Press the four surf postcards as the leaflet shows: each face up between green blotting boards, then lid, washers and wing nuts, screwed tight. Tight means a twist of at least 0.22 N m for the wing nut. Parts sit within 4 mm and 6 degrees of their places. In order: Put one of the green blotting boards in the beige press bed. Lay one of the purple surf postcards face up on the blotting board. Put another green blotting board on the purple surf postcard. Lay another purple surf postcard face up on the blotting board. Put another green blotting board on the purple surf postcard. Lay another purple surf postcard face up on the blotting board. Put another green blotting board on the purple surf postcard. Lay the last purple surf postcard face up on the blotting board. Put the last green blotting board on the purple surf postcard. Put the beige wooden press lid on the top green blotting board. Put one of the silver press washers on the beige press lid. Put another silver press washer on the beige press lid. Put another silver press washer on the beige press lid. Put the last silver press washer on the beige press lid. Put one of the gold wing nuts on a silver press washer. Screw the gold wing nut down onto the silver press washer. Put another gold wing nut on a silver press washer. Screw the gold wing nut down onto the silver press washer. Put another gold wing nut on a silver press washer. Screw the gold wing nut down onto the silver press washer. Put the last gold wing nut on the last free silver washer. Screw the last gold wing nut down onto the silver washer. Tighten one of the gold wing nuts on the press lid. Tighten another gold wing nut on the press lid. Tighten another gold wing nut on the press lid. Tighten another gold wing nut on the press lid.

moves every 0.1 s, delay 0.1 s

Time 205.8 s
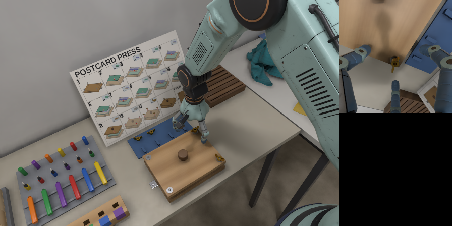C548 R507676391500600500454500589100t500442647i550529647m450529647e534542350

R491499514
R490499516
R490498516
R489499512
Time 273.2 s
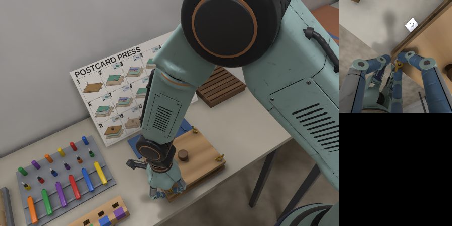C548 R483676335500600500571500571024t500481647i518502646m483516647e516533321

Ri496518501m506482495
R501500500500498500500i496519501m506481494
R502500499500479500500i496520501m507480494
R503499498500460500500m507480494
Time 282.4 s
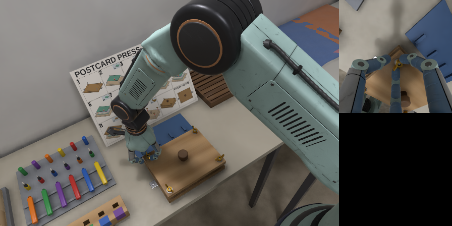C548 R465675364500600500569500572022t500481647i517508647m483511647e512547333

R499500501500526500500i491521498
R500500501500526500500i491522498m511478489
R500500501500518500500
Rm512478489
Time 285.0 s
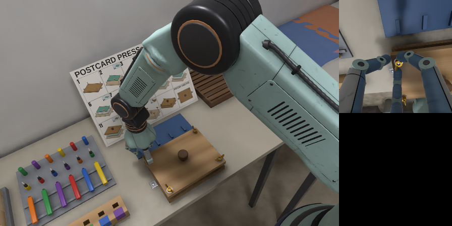C548 R465676366500600500599500488023t500481647i518500646m484515647e512547334

R499499496500461501500i491539498m514464481
R499496496500455501500m514464481
R499491497500459501500i491534498
R499484498500475501500i490532497
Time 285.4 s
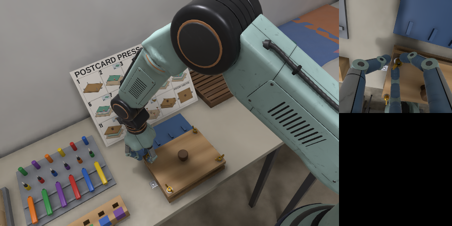C548 R465675365501600500594500535022t500481647i518509647m484507646e512547333

R501479498500490501500i490527496m514472481
R509487489500487500500i496502498m499509504
R514496480500477500500i501484501m495522510
R520500470500471500500i502481501m494523510
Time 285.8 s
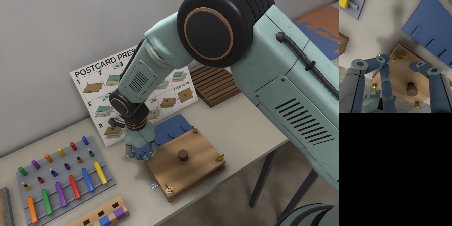C548 R466669363500600500578500562034t500479647i511533645m490484636e515541331

R523500464500471500500i503484501m494516507
R526499461500470500500i502490500m497509503
R526500462500470499500i502493500
R523500466499470499500
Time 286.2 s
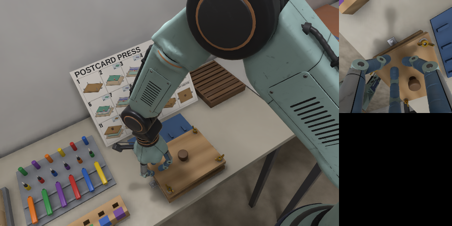C548 R477669346499600501539500592021t500481647i515512647m485508646e519532323

R519500471499470499500i501498500
R513500480499471500500
R508500487499472500500
R504500495500483500500
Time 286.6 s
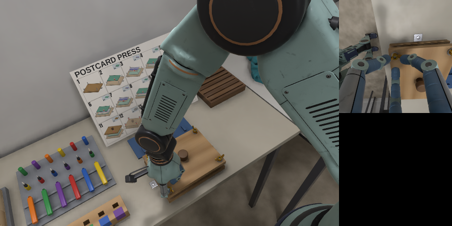C548 R484669335500600500500500600021t500481647i516509647m484509646e520529319

hold
hold
R500504500
R500507500
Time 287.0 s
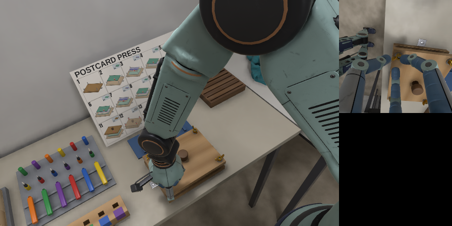C548 R485669334500600500485500599021t500481647i516509647m484509646e520528318

R500511500
R500513500
R499511500
R499508500500503500500
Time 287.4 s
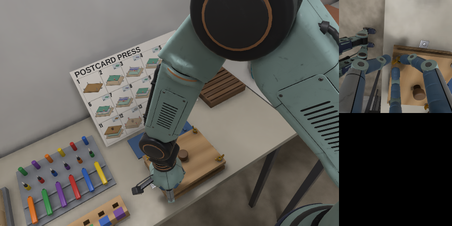C548 R485673334500600500485500599021t500481647i516509647m484509646e518531320

R498504500500522500500
R497501501500539500500
R498500500500532500500
R499500500500515500500
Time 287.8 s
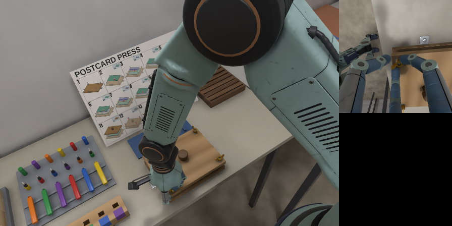C548 R484675334500600500522500598021t500481647i516509647m484510647e516533320

R499500500500507500500
R500500500500506500500m500499500
R500500500500506500500m500498500
R500500500500505500500
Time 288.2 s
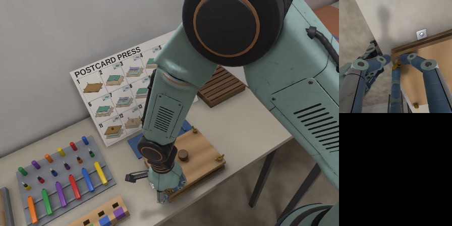C548 R484675334500600500533500595022t500481647i517508647m484511647e516533320

R500500500500505500500i499502500
R500500500500506500500m501497499
R500500500500506500500i498503500m501496499
R500500500500506500500
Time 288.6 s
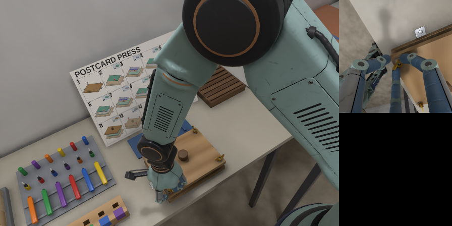C548 R484675334500600500540500592022t500481647i517507647m483511647e516533320

R499500500500506500500i498504500
R499500500500506500500m501495499
R500500500500506500500i498505500
R500500500500506500500
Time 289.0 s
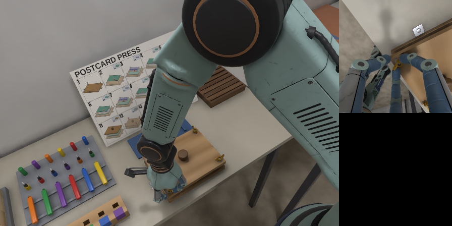C548 R483675334500600500548500588022t500481647i517508647m483511647e516533320

R500500500500506500500m502494498
R500500500500506500500i497505500
R500500500500506500500m502493498
R500500500500506500500i497505499
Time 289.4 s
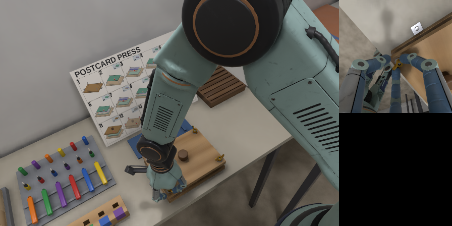C548 R483675334500600500556500583022t500481647i517508647m484511647e516533320

R500500500500506500500i497506499
R500500500500506500500m502493498
R500500500500506500500
R500500500500507500500m502492498
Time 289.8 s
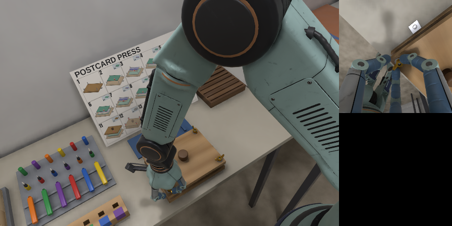C548 R483675334500600500563500578022t500481647i517508646m483511647e516533320

R500500500500507500500
R499500500500507500500i496508501
R499500501500509500500m503490498
R500500501500510500500i495509501m503490497
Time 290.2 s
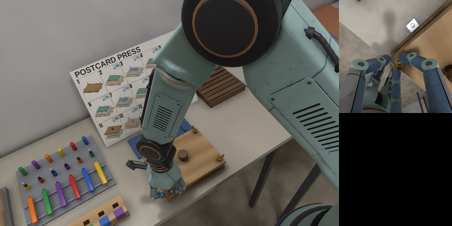C548 R483675335500600500569500572023t500481647i517507646m483512647e516533321

R500500500500507500500i495510500m503488496
Rm504488496
Ri495512500m504487496
Ri495513500m504486496
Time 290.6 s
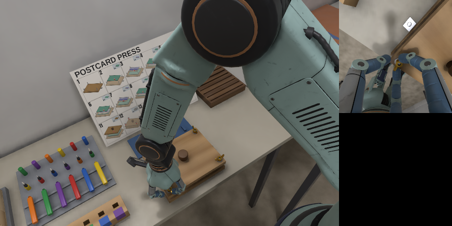C548 R483675335500600500575500566023t500481647i517505646m483513647e516533321

R500500500500502500500m505485495
R500500500500509500500i495514500
R500500500500516500500i495515500m505484495
R500500501500519500500m505483495
R500500501500519500500m506481494
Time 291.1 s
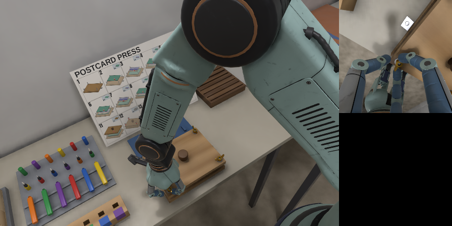C548 R482675335500600500584500555024t500481647i517504646m483515647e516534321

R500500500500513500500i495517501
Ri494522500m507479493
Ri494523501m507478493
Ri494524501m507477493
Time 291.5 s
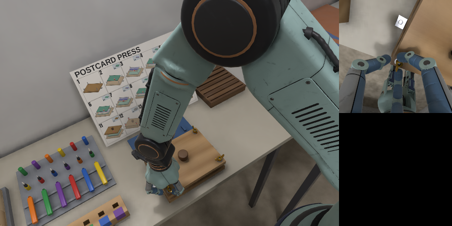C548 R482675335500600500590500543024t500481647i517502646m484517648e516534321

R501500499501498500500i494525500m507476492
R501500498500480501500i493526500m507474492
R502500497500460501500i493527500m508474491
R503496497500454500500i494525500m508473491
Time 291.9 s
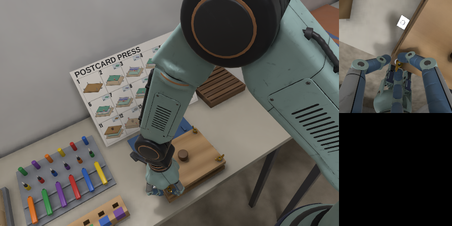C548 R482675335500600500578500562023t500481647i517506646m483514647e516533320

R503492498500459500500i493524499m508474490
R502485499500475500500
R502479501500492500500i493518498m509480490
R504482506500499500500i496504499m504501499
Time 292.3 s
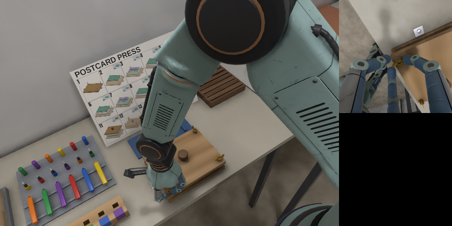C548 R483672334500600500540500592026t500481647i514523647m484494643e518531319

R505487514500498500500i503487501m497516507
R510493527500498500500i504484501m495519507
R516498539500498500500i503487501m495513505
R520500547500497500500i503491500m497507502
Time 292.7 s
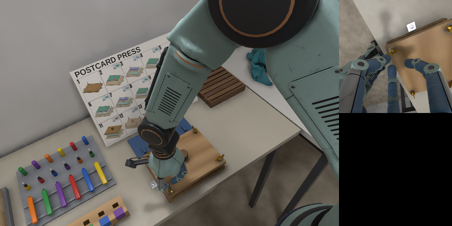C548 R486666340500600500537500593021t500481647i513519647m487502645e523527321

R521500550500497500500
R521500550500497500500
R522501551500497500500
R522501550501497499500
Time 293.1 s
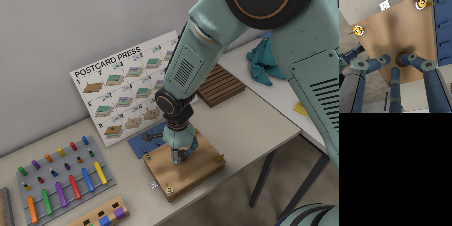C548 R495666362499600499533501595021t500481647i516510647m484509647e529529332

R521500550501497499500
R518500543501497500500
R514502533500497500500
R509506521501497500500
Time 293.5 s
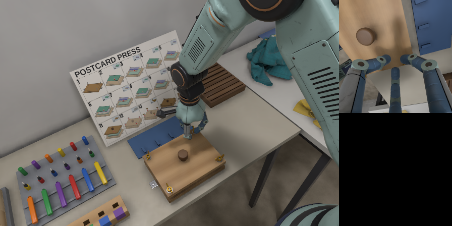C548 R505666382500600500528501596021t500481647i516510647m484509647e535533342

R504508509501498500500
R501506502
R500502501500499500500
R500500500
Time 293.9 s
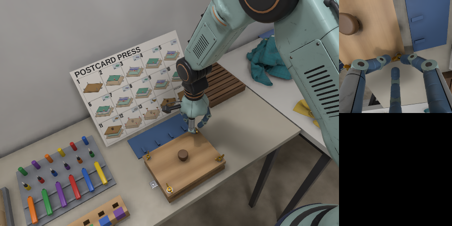C548 R507669388500600500525500597021t500481647i516510647m484509647e536536346

hold
hold
R499503500
R500507500500499500500
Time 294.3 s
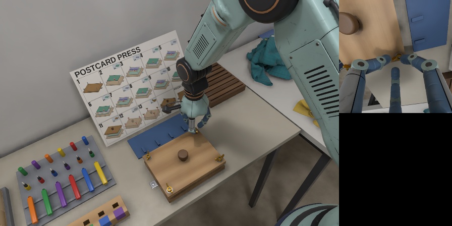C548 R507669388500600500524500597021t500481647i516510647m484509647e536536346

R500511501500498500500
R500513501500498500500
R500512500
R500508500501503500500
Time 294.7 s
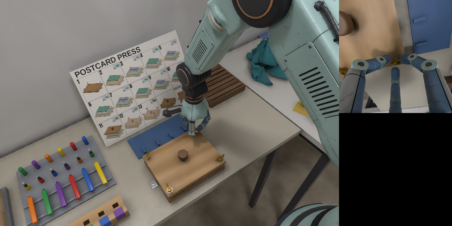C548 R507674388500600500522501598021t500481647i516510647m484509647e535540348

R498504501501522500500
R497501501500539500500
R498500501500532500500
R499500500500516500500
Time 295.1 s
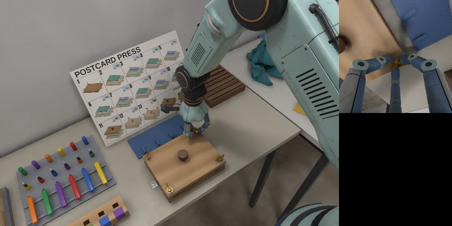C548 R506675389500600500558500581022t500481647i517509647m484510647e534541348

R500500500500507500500
R500500500500505500500i499501500
R500500500500506500500
R499500500500506500500
